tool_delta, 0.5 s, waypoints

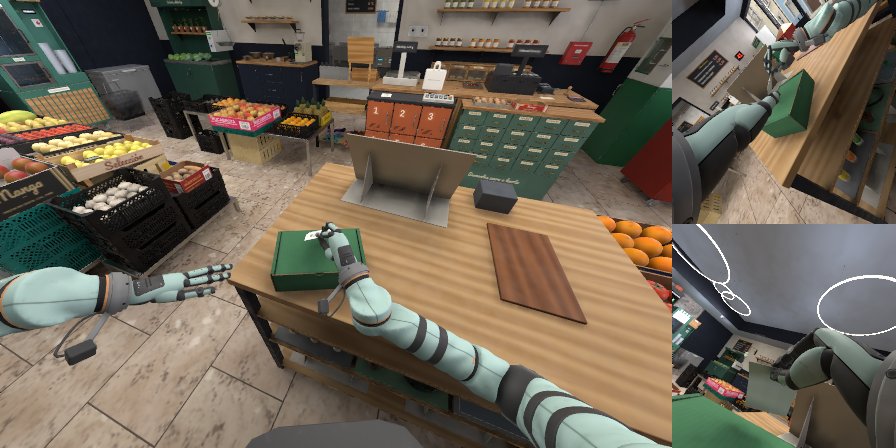R -34 382 379, -52 38 77, -1 -90 44, 0, tips 13 33 104, 18 42 105, 3 46 104. L -282 426 232, 20 97 14, -74 24 -63, 24, tips 47 -87 63, 22 -118 85, 4 -129 86. Base. Camera 1418, 0 67 74, 100 -1 0

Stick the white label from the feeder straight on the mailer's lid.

R488493504493503507500t501504499i499496498m500499499 L464415525477512502501t500500501i500498497m500500500 B500500500
